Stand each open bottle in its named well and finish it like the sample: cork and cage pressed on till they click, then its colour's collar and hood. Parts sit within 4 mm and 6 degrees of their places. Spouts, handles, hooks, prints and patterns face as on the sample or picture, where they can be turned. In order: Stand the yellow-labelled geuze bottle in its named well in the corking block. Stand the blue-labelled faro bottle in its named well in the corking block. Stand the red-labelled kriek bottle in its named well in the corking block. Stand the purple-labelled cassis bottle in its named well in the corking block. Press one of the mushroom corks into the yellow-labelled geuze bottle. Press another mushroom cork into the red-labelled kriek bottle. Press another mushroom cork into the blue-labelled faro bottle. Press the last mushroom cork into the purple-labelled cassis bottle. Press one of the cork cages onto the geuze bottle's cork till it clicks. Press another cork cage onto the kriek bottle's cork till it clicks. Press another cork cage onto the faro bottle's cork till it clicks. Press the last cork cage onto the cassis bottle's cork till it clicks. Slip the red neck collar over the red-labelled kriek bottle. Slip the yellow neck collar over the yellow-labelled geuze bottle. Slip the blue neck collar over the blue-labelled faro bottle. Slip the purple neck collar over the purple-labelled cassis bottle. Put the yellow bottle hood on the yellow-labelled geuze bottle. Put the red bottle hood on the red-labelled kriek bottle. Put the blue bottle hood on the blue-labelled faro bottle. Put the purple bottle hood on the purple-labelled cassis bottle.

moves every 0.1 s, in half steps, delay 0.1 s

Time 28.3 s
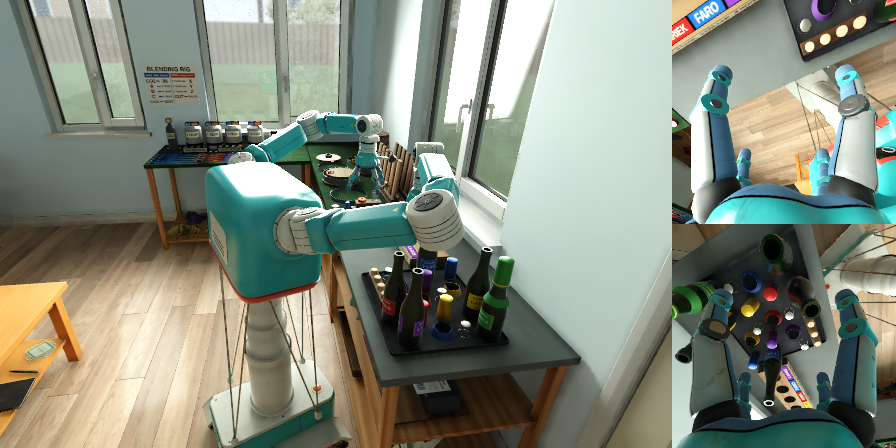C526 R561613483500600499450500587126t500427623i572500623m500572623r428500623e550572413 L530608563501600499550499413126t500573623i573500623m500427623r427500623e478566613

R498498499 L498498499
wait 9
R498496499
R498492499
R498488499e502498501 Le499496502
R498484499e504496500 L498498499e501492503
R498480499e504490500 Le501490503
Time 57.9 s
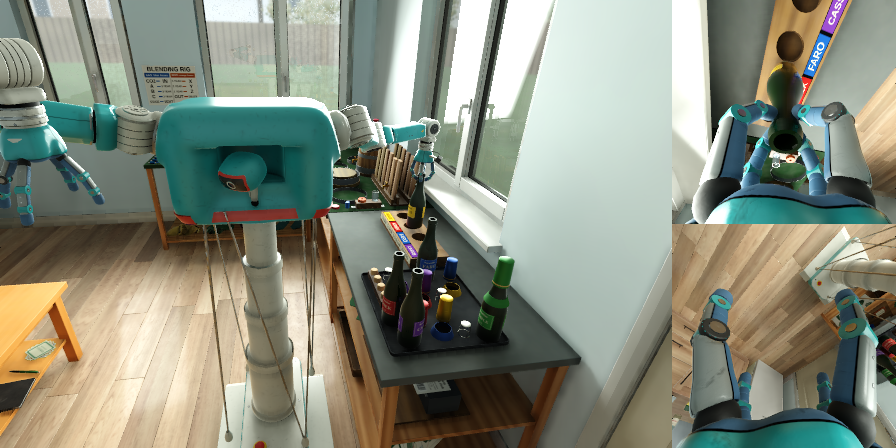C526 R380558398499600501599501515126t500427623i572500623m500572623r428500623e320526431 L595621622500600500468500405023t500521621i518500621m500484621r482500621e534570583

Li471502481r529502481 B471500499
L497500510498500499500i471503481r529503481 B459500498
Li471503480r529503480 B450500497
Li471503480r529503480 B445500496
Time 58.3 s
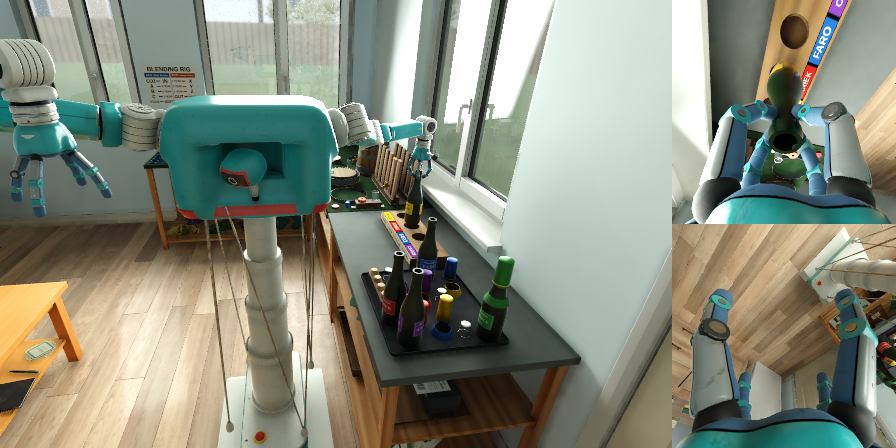C526 R378558412499600501599501515126t500427623i572500623m500572623r428500623e317526448 L593622636500600500467500405023t500521621i518500621m500484621r482500621e531570600

Li471503480r529503480 B444500496
Li471503481r529503481 B450501496
Li471503481r529503481 B459501497
Li471503480r529503480 B473501500
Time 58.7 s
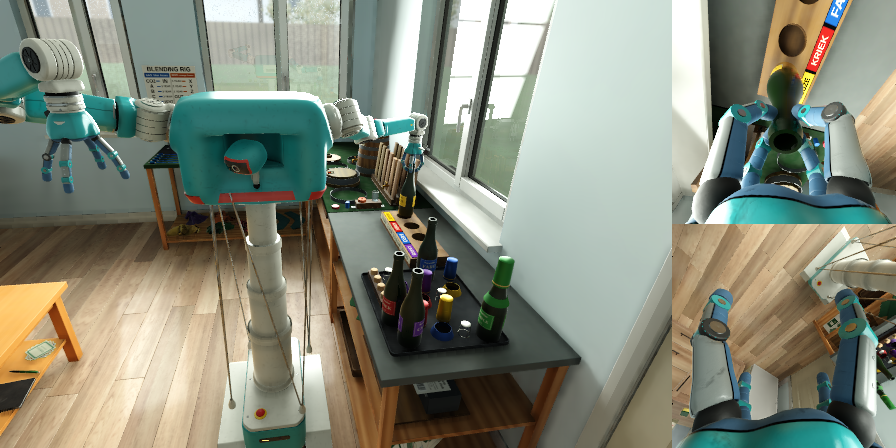C526 R373558437499600500599501514126t500427623i572500623m500572623r428500623e313526471 L591622657500600499466499406023t500521621i518500621m500484621r482500621e529570620

Li471503480r529503480 B488501503
Li471503480r529503480
Li471503480r529503480
Li471503480r529503480
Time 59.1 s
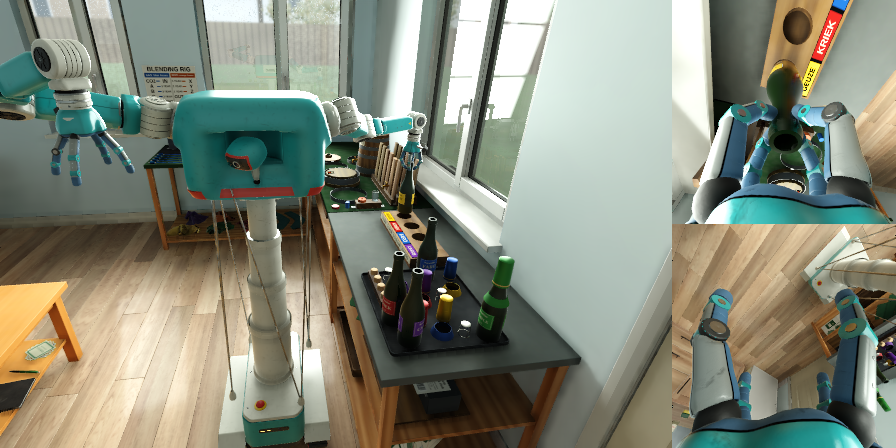C526 R372558440499600501599501514126t500427623i572500623m500572623r428500623e313526474 L590621661500600500466500406023t500521621i518500621m500484621r482500621e528570623

Li471503480r529503480
Li471503480r529503480
Li471503480r529503480
Li471503480r529503480
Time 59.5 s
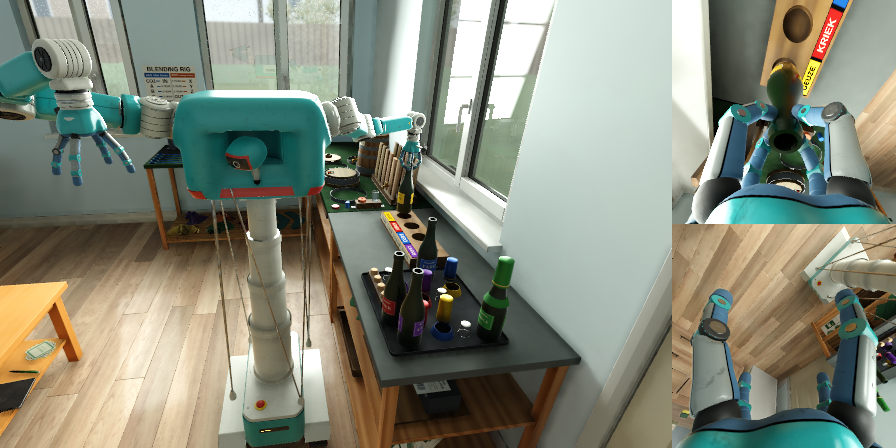C526 R373558441499600500599501514126t500427623i572500623m500572623r428500623e313526473 L590622662500600500466500406023t500521621i518500621m500484621r482500621e528570623

Li471503480r529503480
Li471503480r529503480
L500498500i471503480r529503480 B500500500
L503506499498498499500i471503480r529503480
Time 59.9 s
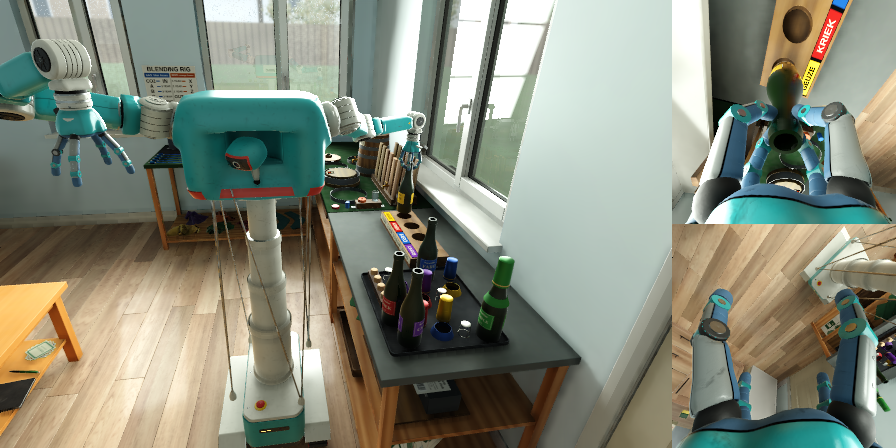C526 R373558440499600500599501514126t500427623i572500623m500572623r428500623e313526473 L590622662500600500466500406023t500521621i518500621m500484621r482500621e528570623

L503516499i471503480r529503480
L502522501i471503480r529503480
L502524501i471503480r529503480
L500522500i471503480r529503480
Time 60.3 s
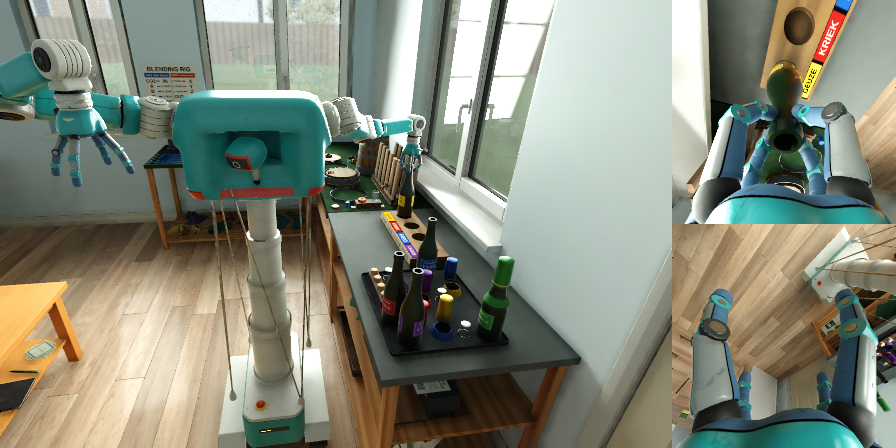C526 R373558440499600500599501514126t500427623i572500623m500572623r428500623e313526473 L590626662501600499467499405023t500521621i518500621m500484621r482500621e530572622

L498518499i471503480r529503480
L497510501i471503480r529503480
Li471503480r529503480
Li471503480r529503480
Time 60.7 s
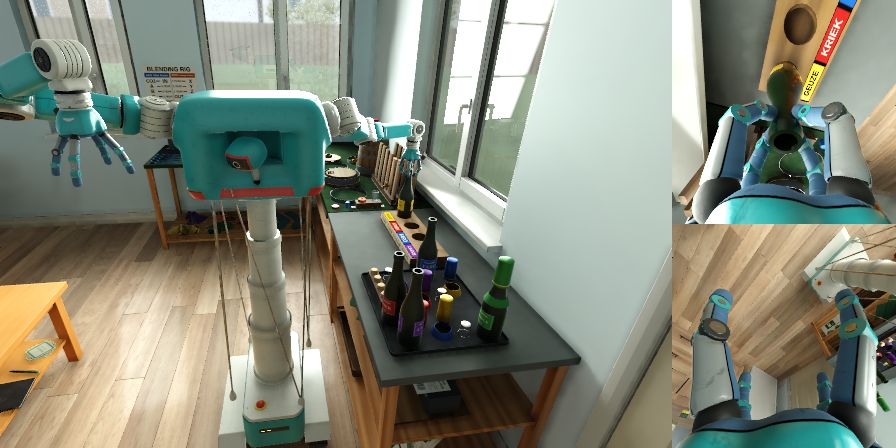C526 R373558440499600501599501514126t500427623i572500623m500572623r428500623e313526473 L590631662501600499467499405023t500521621i518500621m500484621r482500621e530573621

Li471503480r529503480
L501496498i471504480r529503480
L500504500i471504480r529504480
L500514500i471504480r529504480
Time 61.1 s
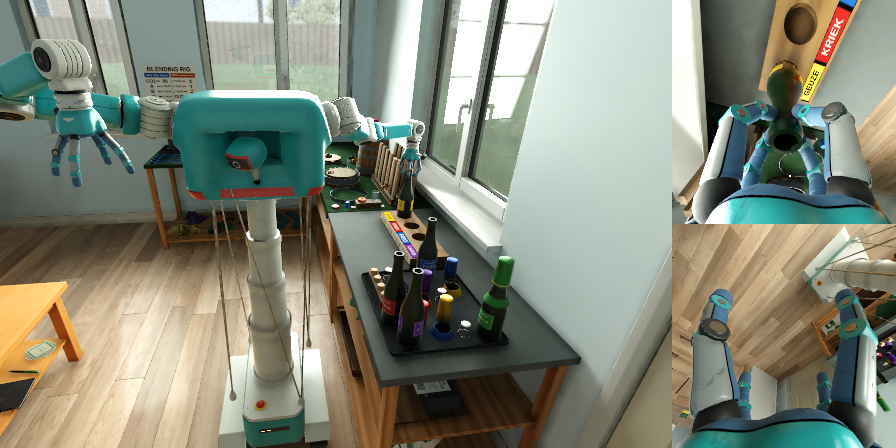C526 R373558440499600500599501514126t500427623i572500623m500572623r428500623e313526473 L590631662501600499467499405023t500521621i518500621m500484621r482500621e530573621

L498518499i471504481m500526483r529504480
L500518500i471504481r529504480
L500516500i471504481r529504480
L500512500i471504481r529504480
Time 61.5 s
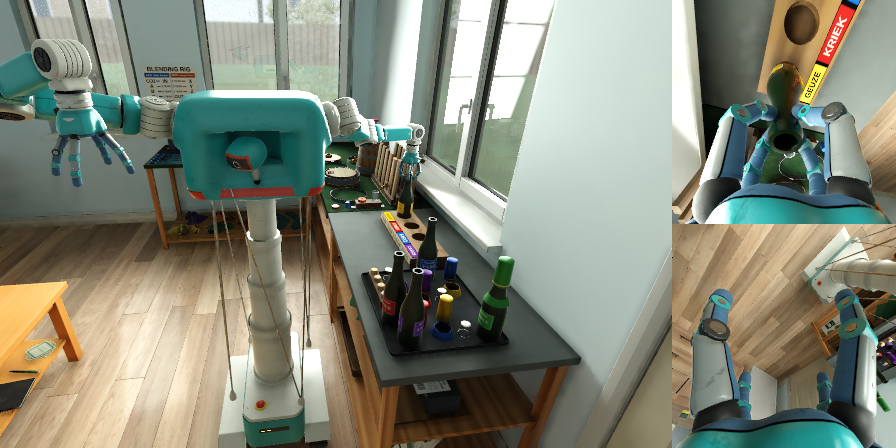C526 R373558440499600500599501514126t500427623i572500623m500572623r428500623e313526473 L590636662501600499467499405023t500521621i518500621m500484621r482500621e531575620

L498506499i471504481r529504480
Li471504481r529504480
Li471504481r529504480
Li471504481r529504480
